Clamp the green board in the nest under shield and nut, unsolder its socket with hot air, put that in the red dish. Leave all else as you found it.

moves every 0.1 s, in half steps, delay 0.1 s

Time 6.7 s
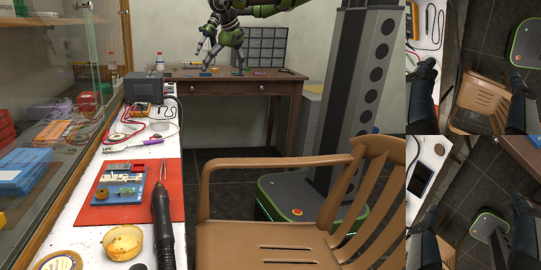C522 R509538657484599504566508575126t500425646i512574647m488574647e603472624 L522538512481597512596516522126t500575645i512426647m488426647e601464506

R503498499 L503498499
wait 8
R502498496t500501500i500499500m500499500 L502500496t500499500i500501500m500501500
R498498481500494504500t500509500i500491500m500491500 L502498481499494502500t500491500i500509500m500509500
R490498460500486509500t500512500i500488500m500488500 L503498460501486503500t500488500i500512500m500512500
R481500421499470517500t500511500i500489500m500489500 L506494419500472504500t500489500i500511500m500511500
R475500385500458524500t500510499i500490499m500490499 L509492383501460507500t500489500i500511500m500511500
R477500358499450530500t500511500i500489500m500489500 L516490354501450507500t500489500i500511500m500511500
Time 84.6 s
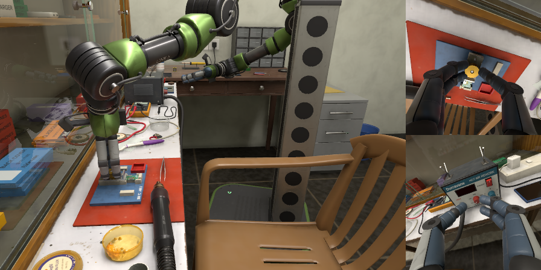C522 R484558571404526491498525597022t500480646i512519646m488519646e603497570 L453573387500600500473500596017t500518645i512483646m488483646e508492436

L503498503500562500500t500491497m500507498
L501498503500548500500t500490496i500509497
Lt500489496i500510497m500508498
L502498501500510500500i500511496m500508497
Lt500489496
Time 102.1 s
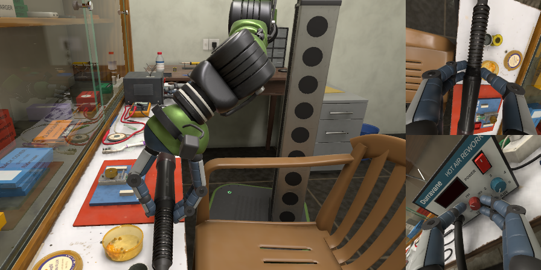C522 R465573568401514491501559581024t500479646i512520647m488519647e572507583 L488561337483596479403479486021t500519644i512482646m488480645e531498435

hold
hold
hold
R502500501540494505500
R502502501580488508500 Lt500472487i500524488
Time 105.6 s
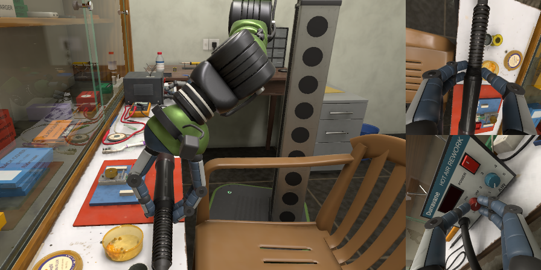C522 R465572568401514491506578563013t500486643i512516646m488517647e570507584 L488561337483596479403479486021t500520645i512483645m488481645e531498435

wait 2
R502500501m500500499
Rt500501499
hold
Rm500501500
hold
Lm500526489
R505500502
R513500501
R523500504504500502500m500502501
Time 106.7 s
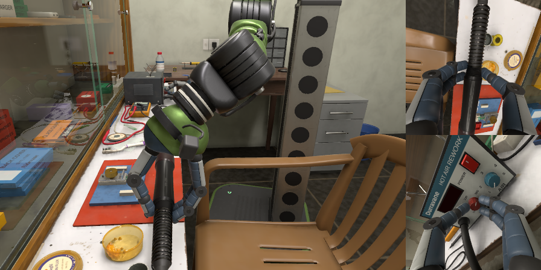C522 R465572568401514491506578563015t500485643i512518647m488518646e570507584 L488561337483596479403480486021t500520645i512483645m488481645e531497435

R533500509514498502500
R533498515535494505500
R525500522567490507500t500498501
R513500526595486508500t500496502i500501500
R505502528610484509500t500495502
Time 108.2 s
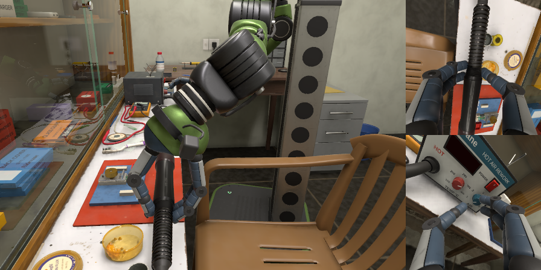C522 R469573581401513491484423562022t500480645i512519647m488519647e589504576 L488561337483596479403479486021t500520645i512483645m488481645e531497435

R475500502
R487500500501500498500
hold
Rt500499500
hold
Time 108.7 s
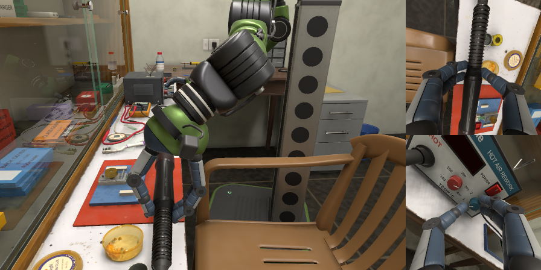C522 R464573581401514491483419556022t500480645i512519647m488519647e586504578 L488561337483596479403479486021t500520645i512483645m488481645e531497435

hold
Rt500505500i500495500m500494500
hold
Rt500505500i500495500m500494500
Rt500505500i500495500m500499500
Rt500502499i500498499m500497499
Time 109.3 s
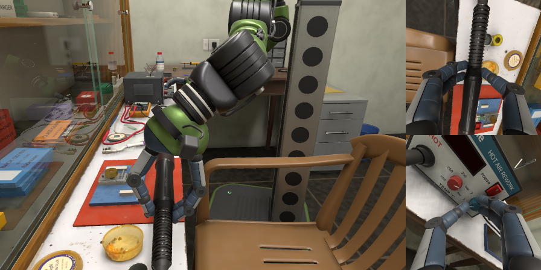C522 R464573581401514491483419556013t500485646i512515647m488515647e586504578 L488561337483596479403479486021t500520645i512483645m488481645e531497435

Rt500512494i500490496m500488495
Rt500517491i500486494m500484493
Rt500517492i500486494
R502500501483502499500i500485494m500485494
R502500501439508494500
R501500498392514490500t500518491i500484493m500483493
R501498498363520488500t500520490i500482492m500481492
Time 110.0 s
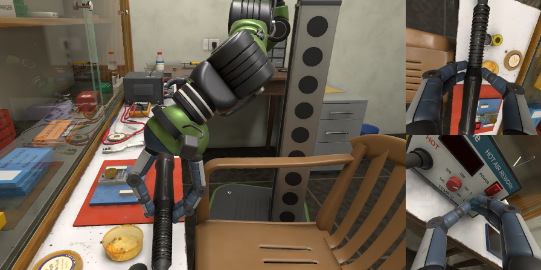C522 R464573581401514491484425564009t500487644i512514646m488514646e585505578 L488561337483596479403479486021t500520645i512483645m488481645e531497435

R500498500352520487500t500522489i500480491m500479491
R501498503348520486500t500522488i500478490m500478490
R501498503364518489500
R501498503409512492500
Rt500513494i500487494m500486494
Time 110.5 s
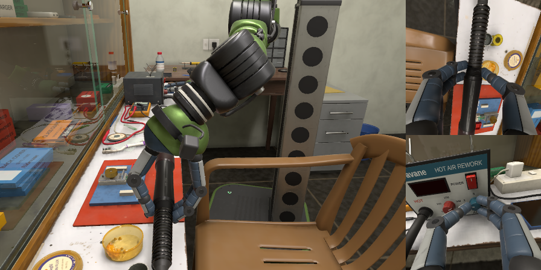C522 R464573581401514491493515599008t500489643i512514646m488514647e574507580 L488561337483596479403479486021t500520645i512483645m488481645e531497435

Rt500502499i500498499m500498499
Rt500499500i500501500m500501500
Rt500497500i500503500m500502500
Rt500497500i500504500m500503500
R501500503t500497500i500504500m500503500
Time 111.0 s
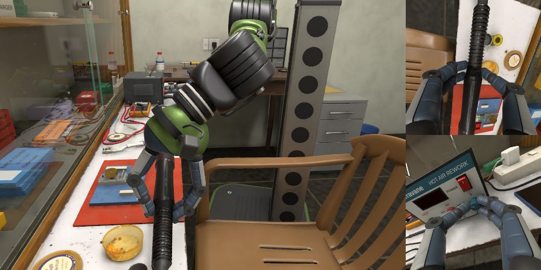C522 R464572581401514491496533594012t500487644i512515647m488516647e572507581 L488561337483596479403479486021t500520645i512483645m488481645e531498435

hold
Rt500498501m500502500
Rt500497501
Rt500497501
Rt500497501
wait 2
R502500501538494504500
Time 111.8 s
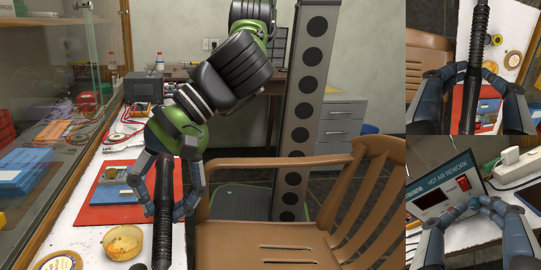C522 R464573581401514491496533594022t500480645i512519647m488519647e572507581 L488561337483596479403480486021t500520645i512483645m488481645e531497435

R502502501575490508500
R502502501608486510500
R502502501618484510500
R503502503621482509500
R503500503614484510500t500504500i500496500m500495499
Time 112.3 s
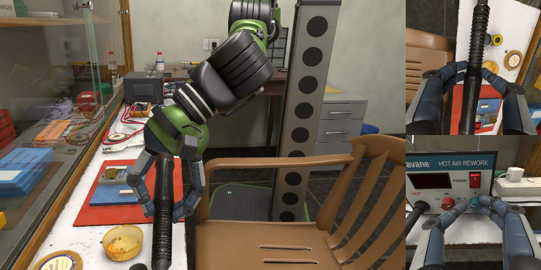C522 R464573581401514492489484598022t500480645i512519647m488519647e577506578 L488561337483596479403480486021t500520645i512483645m488481645e531497435

R500498504580488508500i500495500m500494499
R501498503544494505500t500505500i500495500m500494500
Rt500504500i500495500m500499500
Rt500504500i500495500m500501500 Lt500471486m500525490
Rt500504498i500496498m500495498
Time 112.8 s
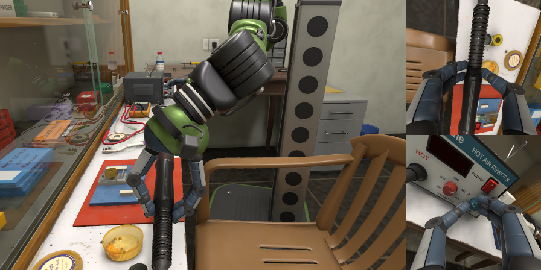C522 R464573581401513491485435575013t500485645i512515647m488515647e583505577 L488561337483596479403479486021t500520645i512483645m488481645e531497435

Rt500513494i500489495m500487495
Rt500518491i500486493m500483494
R502500501492500498500i500486494m500485494
R502500501458506496500i500485494
R503500499418512491500
R503498499386516490500t500518491i500484493m500484493
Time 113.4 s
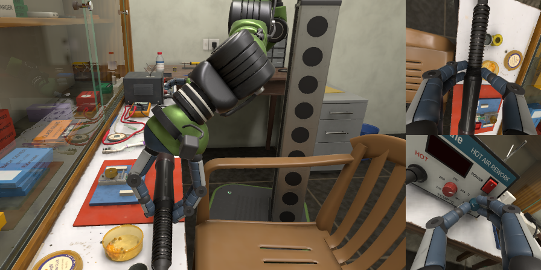C522 R464573581401514491485440578009t500487644i512513646m488513646e583505577 L488561337483596479403479486021t500520645i512483645m488481645e531497435

R502498501372516488500t500520490i500482492m500482492
R502498501368518490500t500522488i500480491m500480491
R502498501375516489500t500523488i500479490m500479490
R504498502408512493500t500522488
Rt500517492i500484493m500483493
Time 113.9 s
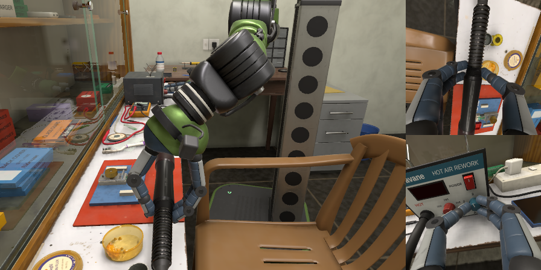C522 R463573581401514492495521598008t500488643i512513646m488513646e573507580 L488561337483596479403480486021t500520645i512483645m488481645e531497435

R504500502t500506498i500494498m500494498
Rt500499500i500501500m500501500
R502500501498500499500t500498500i500502500m500502500
Rt500497500i500504500m500503500
Rt500497500
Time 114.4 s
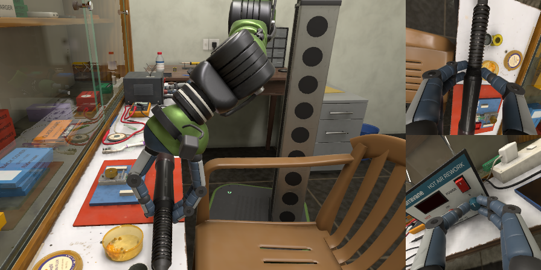C522 R464572581401513491497541591012t500486644i512515647m488516647e570507581 L488561337483596479403480486021t500520645i512483645m488481645e531497435

R501500503i500503500
Rt500499500
Rm500501500
Rt500498501i500501500
Rt500497501m500501500
Rt500497501
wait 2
R510500502t500499501
R519498502501500498500
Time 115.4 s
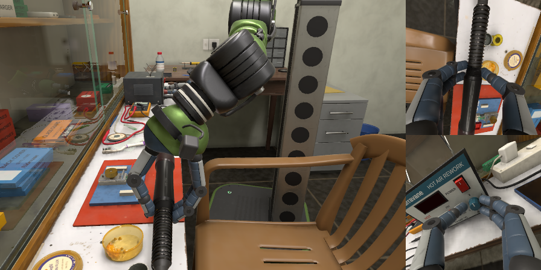C522 R464573581401514491498542591021t500481645i512519647m488519647e570507581 L488561337483596479403480486021t500520645i512483645m488481645e531497435

R530492503510498492500
R532484502523496484500t500504500i500495500m500495500
R527474499539494472500t500506500m500494500
R519464498552492462500t500506500i500495500m500494500
R510456498562490456500t500506500i500494500m500495500
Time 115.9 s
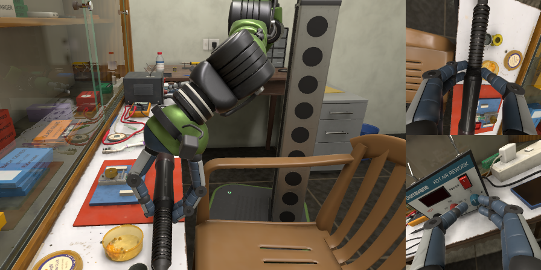C522 R468571581403523491499532595016t500483646i512516647m488515647e580506577 L488561337483596479403480486021t500520645i512483645m488481645e531497435

R507454499565490455500t500504499i500497499m500496499
R502454501565492455500t500511495i500491496m500491496
R497460501560494459500t500501500i500498500m500499500
R486470502543496473500
R479484502522498486500
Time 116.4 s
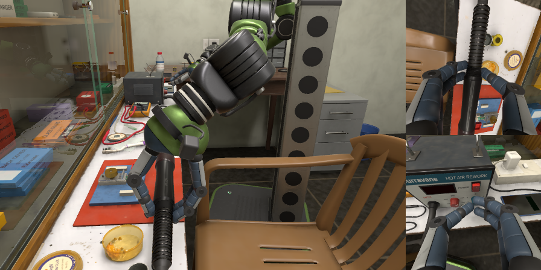C522 R470563580416554502495488599000t500493643i512508645m488507645e594502576 L488561337483596479403479486021t500520645i512483645m488481645e531497435

R476494500
R478498499
R482500501
R488502501500500500500
hold
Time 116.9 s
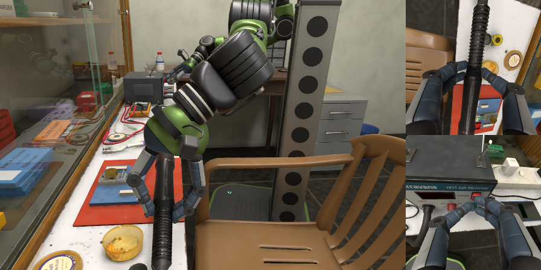C522 R466561580419559507493479598003t500489646i512510646m488510647e592503579 L488561337483596479403479486021t500520645i512483645m488481645e531497435

hold
hold
R519496502i500501501
R540490503
R561486506
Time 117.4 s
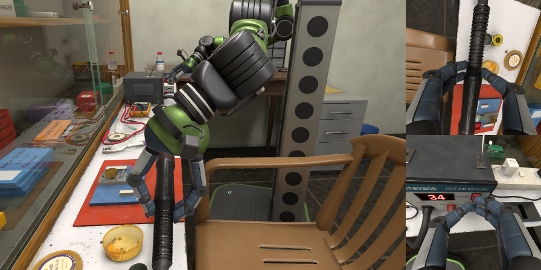C522 R466561580419558507493479598003t500489646i512510646m488510647e592503579 L488561337483596479403479486021t500520645i512483645m488481645e531497435

R567486507
R549490507
R527494504
hold
hold
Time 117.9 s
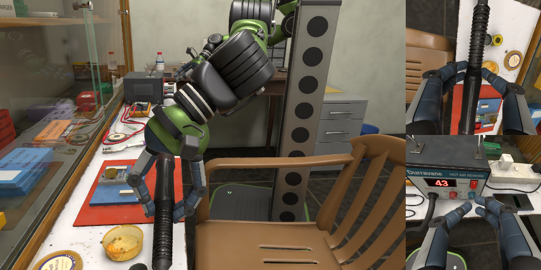C522 R476559581419559507493479598004t500489646i512510647m488510647e600499575 L488561337483596479403479486021t500520645i512483645m488481645e531497435

hold
hold
Rt500497501i500503501m500503501
Rt500481505i500518505m500519505
Rt500460506i500538505m500541505
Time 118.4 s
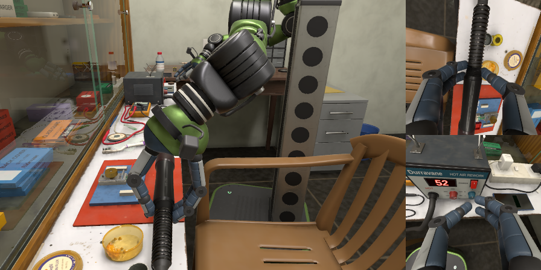C522 R476559581419559507493479598005t500489646i512511647m488510647e601499575 L488561337483596479403479486021t500520645i512483645m488481645e531497435

R501500503t500446500i500545501m500547501
Rt500457495i500545495m500545495
Rt500473494i500531494m500529494
Rt500488496
hold
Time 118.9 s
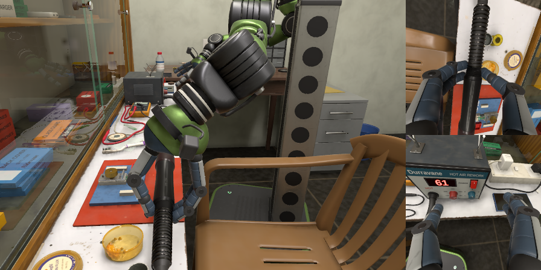C522 R476559581419559507493479598120t500430647i512567649m488568649e601499575 L488561337483596479403479486021t500520645i512483645m488481645e531497435

hold
R505494489514486508500t500508500i500492500m500492500
R511486472529470518500t500512500i500488500m500489500
R519472443542452528500t500511500i500489500m500489500
R525462421550440534500t500510499i500490499m500490499
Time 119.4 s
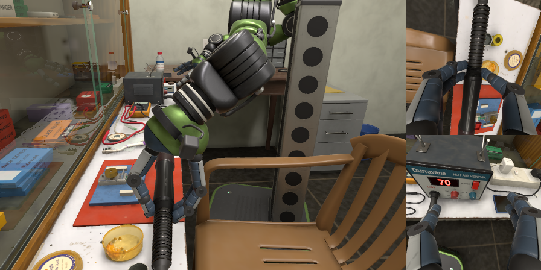C522 R476558579417555505488473595116t500433646i512566647m488566647e602499575 L488561337483596479403480486021t500520645i512483645m488481645e531497435

R528456405554432540500t500511499i500490499m500490499
R527454398556426545500t500511500i500489500m500489500
R522458394556422550500t500512500i500488500m500488500
R519466392557418553500t500512495i500488495m500488495
R512474391558418557500t500512491i500488491m500488491
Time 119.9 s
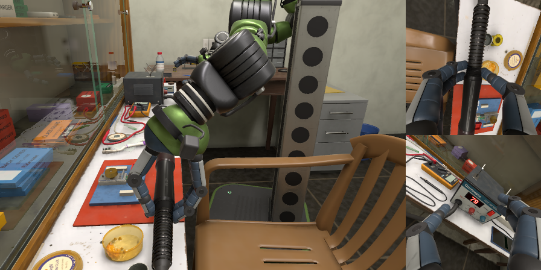C522 R481549559407532480463433564083t500449646i512549647m488549647e609496585 L488561337483596479403479486021t500520645i512483645m488481645e531497435

R507482389558416560500t500514485i500487485m500487485
R501488386559416564500t500512488i500488488m500488488
R498492385561414568500t500511493i500489493m500489493
R496498384560414571500t500510498i500490498m500490498
R492500382561414574500t500512499i500488499m500488499
